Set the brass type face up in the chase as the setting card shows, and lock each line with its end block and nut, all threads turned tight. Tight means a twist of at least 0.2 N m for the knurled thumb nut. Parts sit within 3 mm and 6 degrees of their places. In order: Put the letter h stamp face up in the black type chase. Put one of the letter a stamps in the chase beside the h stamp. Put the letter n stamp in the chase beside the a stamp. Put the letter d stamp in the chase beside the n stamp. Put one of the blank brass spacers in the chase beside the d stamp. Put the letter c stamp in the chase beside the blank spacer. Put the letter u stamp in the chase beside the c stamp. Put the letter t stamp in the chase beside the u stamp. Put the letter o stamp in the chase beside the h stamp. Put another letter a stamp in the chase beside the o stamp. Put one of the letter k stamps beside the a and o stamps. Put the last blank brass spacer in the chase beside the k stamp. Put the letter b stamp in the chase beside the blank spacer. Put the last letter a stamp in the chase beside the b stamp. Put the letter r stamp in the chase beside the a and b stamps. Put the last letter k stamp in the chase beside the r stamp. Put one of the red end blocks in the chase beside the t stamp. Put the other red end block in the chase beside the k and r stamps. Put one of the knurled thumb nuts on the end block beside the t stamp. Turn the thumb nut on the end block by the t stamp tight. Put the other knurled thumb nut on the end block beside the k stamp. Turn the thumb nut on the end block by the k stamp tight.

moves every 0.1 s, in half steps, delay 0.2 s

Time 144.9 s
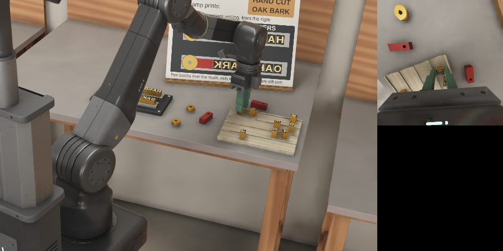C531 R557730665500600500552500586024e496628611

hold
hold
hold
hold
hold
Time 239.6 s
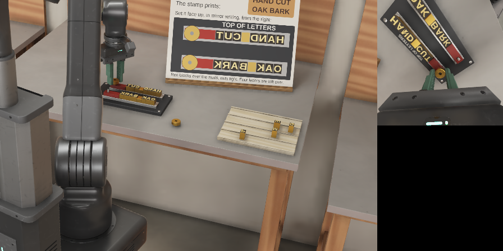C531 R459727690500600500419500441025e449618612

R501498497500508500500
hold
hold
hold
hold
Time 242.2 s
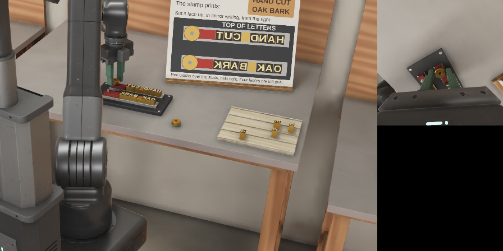C531 R459727690500600500556500583031e449618612

R501498497500452500500
R501498497500478500500
hold
hold
R501498497500500500500
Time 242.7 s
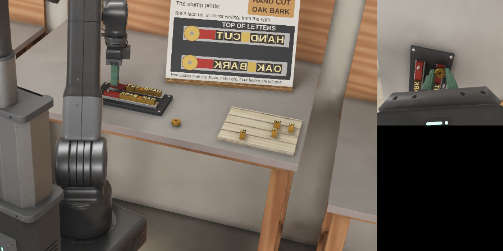C531 R459727690500600500498500600025e449618612

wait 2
R501498497500532500500
R501498497500566500500
R501498497500594500500
R501498497500610500500
R501498497500618500500
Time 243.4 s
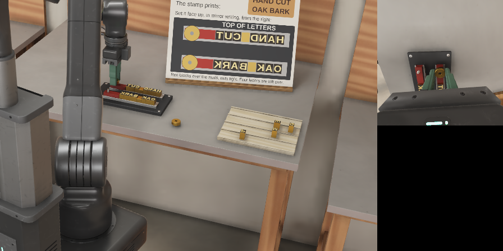C531 R459727690500600500529500596025e449618612

R501498497500620500500
R501498497500622500500
R501498497500622500500
R501498497500620500500
R501498497500620500500
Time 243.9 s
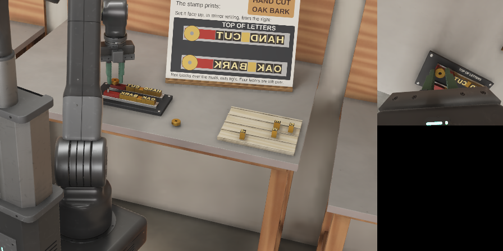C531 R459727690500600500598500518025e449618612

R501498497500620500500
R501498497500616500500
R501498497500594500500
R501498497500568500500
R501498497500544500500
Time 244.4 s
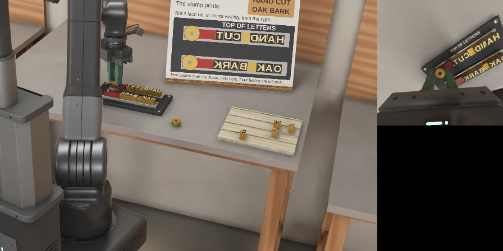C531 R459727690500600500563500423025e449618612

R501498497500526500500
R501498497500520500500
R501498497500496500500
hold
hold
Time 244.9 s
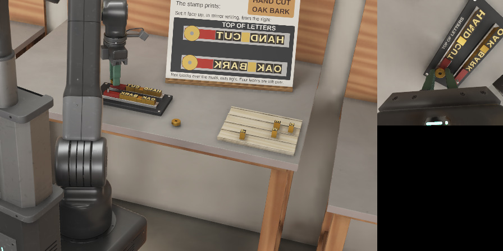C531 R459727690500600500537500407025e449618612

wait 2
R501498497500510500500
R501498497500526500500
R501498497500548500500
R501498497502564499500
R501498497502570499500
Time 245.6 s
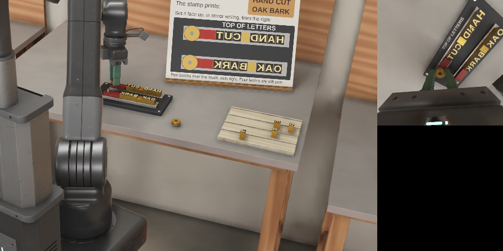C531 R459727690500600500534500406024e449618612

R501498497500572500500
R501498497500572500500
R501498497501572502510
R501498497501572502507
R502498496500568500500
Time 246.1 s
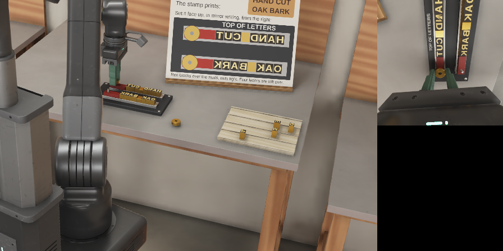C531 R459727690500600500474500404025e449618612

R501498497500544500500
hold
hold
R501498497
hold
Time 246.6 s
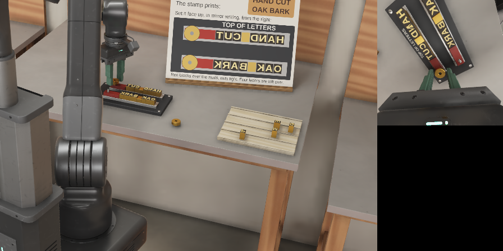C531 R459727690500600500434500425032e449618612

hold
R501492497
R501484497
R501478497
R501476497500498500503
R506480494500488500500
R511486488500472500500
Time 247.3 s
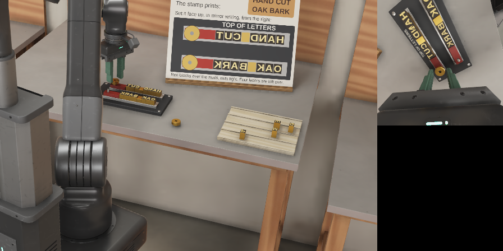C531 R459724690500600500434500425032e449617611

R520490480500450500500
R528492473500430500500
R534494468500422500500
R538494466500422500500
R537494465500422500500
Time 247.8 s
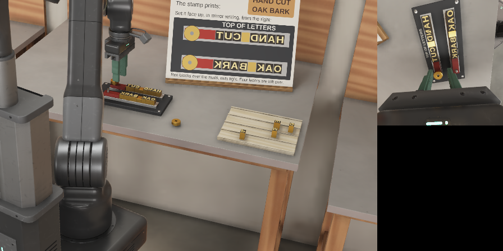C531 R464721685500600500471500404035e451615607

R538494464500420500500
R538496464500420500500
R537496465502420499500
R537498465502420499500
R537496465500422500500
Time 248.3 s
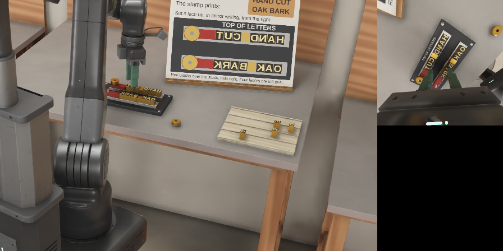C531 R474720677499600500542500409035e455612601

R538498466499422498500
R538500466499420498500
R537500465500420500500
R537500465500420500500
R537500465500422500500
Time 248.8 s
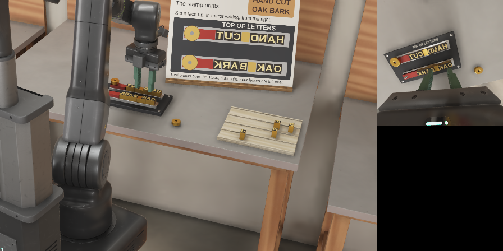C531 R484720668500600500592500460035e458610596

R538502466499422498500
R537504465499420498500
R537504465500420500500
R537504465500420500500
R538504466502420499500
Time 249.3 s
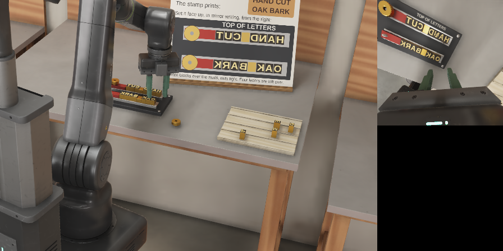C531 R494721659500600500595500532035e461609591

R538504466502422499500
R537504465500422500500
R534506468499420498500
R529508472499424498500
R522508479500440500500
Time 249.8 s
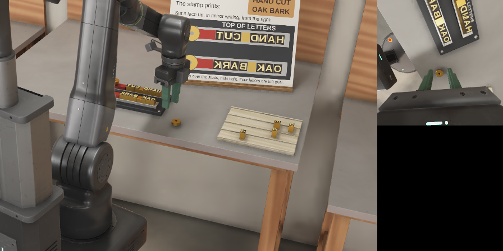C531 R504722650499600500550500587035e464608588

R515512486500458500500
R506524491500478500500
R502534496
R500526500
R499512498
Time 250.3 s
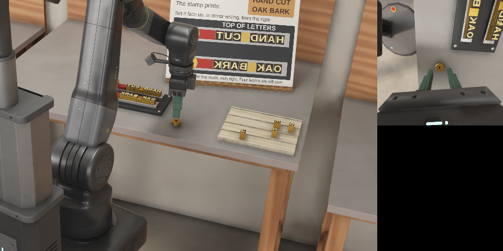C531 R509727646499600500511500599035e467608588

hold
hold
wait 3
R498498501
hold
R497500499
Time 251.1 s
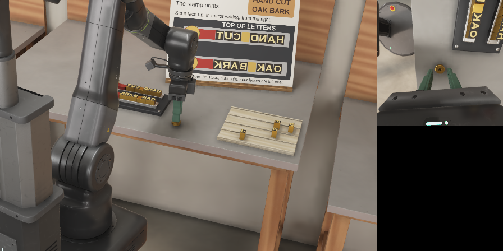C531 R509729646499600500511500599035e468609591

hold
hold
R501504497
R500508496502502499500
R498510497
R497510499
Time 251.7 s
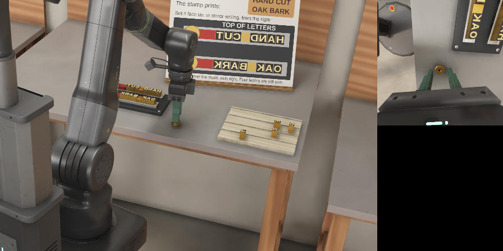C531 R509730646499600500511500599035e468609591

R500514500
R499516498
R499512498
R499506498500500500485
hold
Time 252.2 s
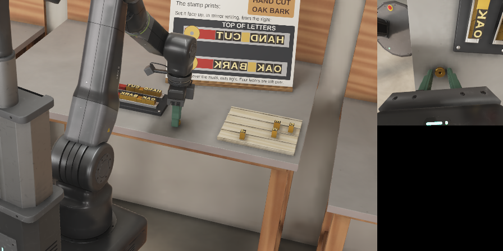C531 R508734646500600501512499599035e469610593

hold
R499500498
hold
hold
R499498498
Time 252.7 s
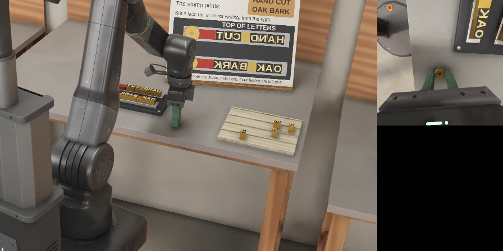C531 R508734646500600501512499599025e469610593

R499484498500500500493
R499468498500500500504
R499454498
R497448499500498500500
R484454508500486500500
R467466519500468500500
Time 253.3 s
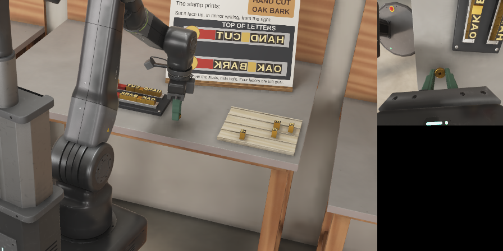C531 R508727646500600500512500599025e467609590

R439476534499446498500
R415478549500426500500
R397482559500418500500
R390488561500416500500
R385492564501416502500
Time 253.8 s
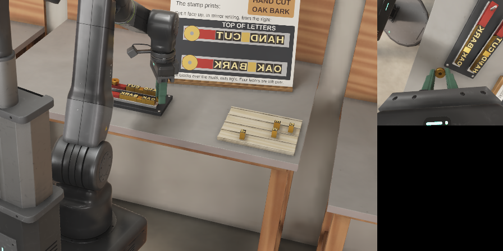C531 R493719655501600500467500594025e461607586

R386496563501416502500
R394502561501414502500
R404506554501418502500
R429514541501436502500
R452518526500458500500
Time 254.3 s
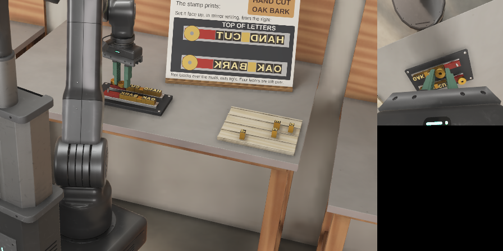C531 R464719671501600500410501544025e452609593

R477518512500478500500
R495516503
R502512499
hold
R501500497
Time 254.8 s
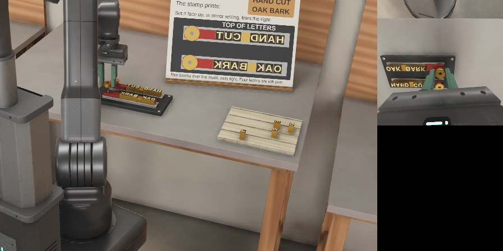C531 R455723676501600500402501518025e448612600

hold
hold
hold
hold
R503498498
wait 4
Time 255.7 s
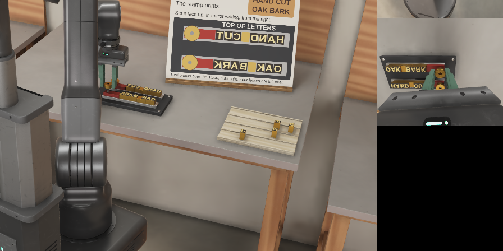C531 R456724676501600500402501518025e448612600

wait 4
R501500497
hold
R501504497
R501506497
R499508498
R499508498
R502508499
hold
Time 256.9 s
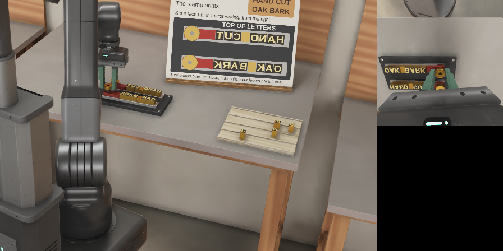C531 R455725676501600500402501518025e448612601

R501502497
hold
hold
R501502497498532501500
R501502497499566503500
R501502497501594502500
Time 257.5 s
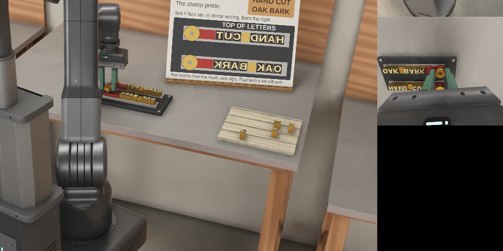C531 R455726676501600500402501520025e448613601

R501502497500612500500
R501502497500620500500
R501502497500620500500
R501502497500620500500
R501502497498622501500
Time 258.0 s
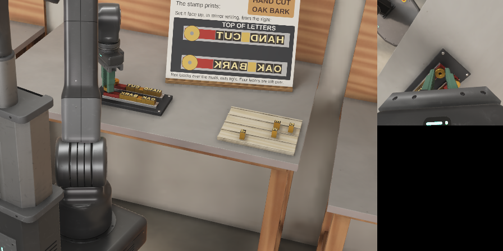C531 R455726676500600501458499591025e448613601

R501502497498622501500
R502502496500622500500
R502502496500620500500
R502502496500620500500
R502502496500622500500
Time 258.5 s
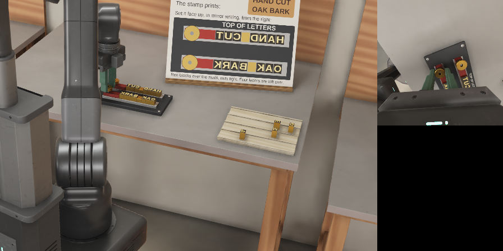C531 R455726677500600500562499578025e448613602

R502502496500622500500
R501502497500622500500
R501502497500622500500
R501500497501620502500
R501500497501620502500
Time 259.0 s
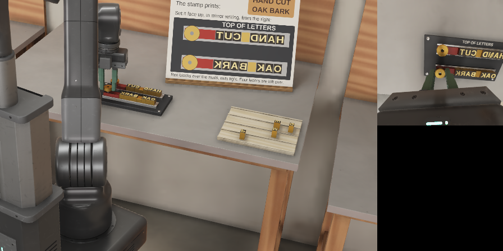C531 R456726677501600500598499480025e448613602

R500500496501622502500
R500500496500620500500
R500500496500620500500
R501500497501620502500
R501500497501620502500
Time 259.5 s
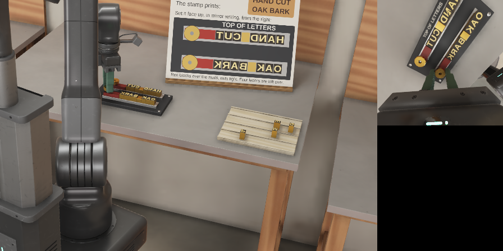C531 R456726676501600500526500404025e448613602

R501500497501620502500
R501500497500614500500
R501500497500604500510
R501500497500578500506
R501500497500548500500
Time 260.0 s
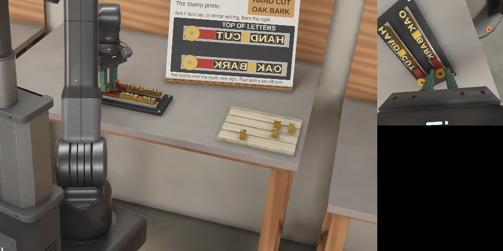C531 R456726676500600500428500431025e448613602

R501500497500524500500
hold
hold
hold
hold
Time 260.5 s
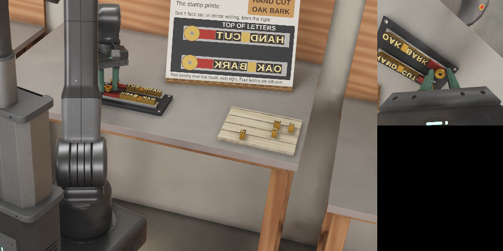C531 R456726676500600500410500457031e448613602

hold
R499498498500468500500
R499498498500434500500
R502498499500406500500
R502498499500390500500
R501498497500382500500
R501500497500380500500
